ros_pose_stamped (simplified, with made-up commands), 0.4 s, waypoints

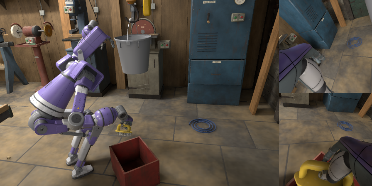R 328 -317 463, -19 31 -93, 97 23 -12, 9, tips 16 32 125, 21 63 125, 4 50 125, -12 52 122. L 486 197 961, -1 0 -100, -100 0 1, 96, tips 15 12 123, 21 -106 124, 4 -106 125, -13 -107 122. Camera -215 -1490 1301, 47 79 -41, 85 -53 -6
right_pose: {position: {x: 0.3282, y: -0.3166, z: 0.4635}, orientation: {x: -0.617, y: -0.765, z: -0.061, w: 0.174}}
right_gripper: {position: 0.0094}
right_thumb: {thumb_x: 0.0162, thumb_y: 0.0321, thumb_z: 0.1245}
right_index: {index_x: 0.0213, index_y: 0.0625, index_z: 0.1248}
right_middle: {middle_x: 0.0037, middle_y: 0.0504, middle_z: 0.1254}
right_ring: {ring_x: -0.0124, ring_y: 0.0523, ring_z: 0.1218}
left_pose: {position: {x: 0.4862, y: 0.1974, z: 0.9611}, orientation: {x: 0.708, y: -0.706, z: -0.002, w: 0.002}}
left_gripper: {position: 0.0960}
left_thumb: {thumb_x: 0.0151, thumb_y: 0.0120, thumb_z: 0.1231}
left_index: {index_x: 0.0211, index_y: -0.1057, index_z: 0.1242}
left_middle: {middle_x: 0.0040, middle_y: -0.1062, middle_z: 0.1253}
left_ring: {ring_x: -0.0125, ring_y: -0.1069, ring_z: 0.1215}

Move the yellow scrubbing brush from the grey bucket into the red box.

right_pose: {position: {x: 0.3288, y: -0.3168, z: 0.4286}, orientation: {x: -0.617, y: -0.765, z: -0.061, w: 0.174}}
right_gripper: {position: 0.0004}
right_thumb: {thumb_x: 0.0172, thumb_y: 0.0391, thumb_z: 0.1225}
right_index: {index_x: 0.0203, index_y: 0.0556, index_z: 0.1238}
right_middle: {middle_x: 0.0047, middle_y: 0.0484, middle_z: 0.1244}
right_ring: {ring_x: -0.0124, ring_y: 0.0503, ring_z: 0.1218}
left_pose: {position: {x: 0.4844, y: 0.1979, z: 0.9248}, orientation: {x: 0.708, y: -0.706, z: -0.003, w: 0.003}}
